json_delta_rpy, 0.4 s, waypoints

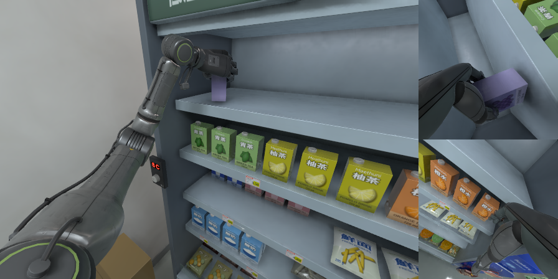R 569 -452 1437, 0 0 -100, 100 0 0, 114, tips 18 -13 147, 25 124 148, 5 125 149, -15 125 145, -33 123 122. L 778 467 1618, 81 46 -35, -49 87 1, 52, tips 18 -20 148, 25 -90 149, 5 -90 149, -14 -90 145, -33 -89 130. Camera 134 54 1681, 74 54 -41, 59 -81 0

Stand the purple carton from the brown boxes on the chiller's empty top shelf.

{"right": {"position": {"x": -0.8, "y": 0.5, "z": 0.5}, "rotation": {"roll": 0.1, "pitch": -0.1, "yaw": 0.0}}, "left": {"position": {"x": 7.1, "y": -0.3, "z": -0.2}, "rotation": {"roll": 0.1, "pitch": -0.5, "yaw": 0.1}, "grip": 0.33, "thumb": {"thumb_x": -4.0, "thumb_y": -23.8, "thumb_z": -5.1}, "index": {"index_x": -0.7, "index_y": 12.0, "index_z": -2.0}, "middle": {"middle_x": -0.7, "middle_y": 7.0, "middle_z": -1.1}, "ring": {"ring_x": 0.2, "ring_y": 3.5, "ring_z": -0.6}, "little": {"little_x": 0.4, "little_y": 1.0, "little_z": 0.0}}}
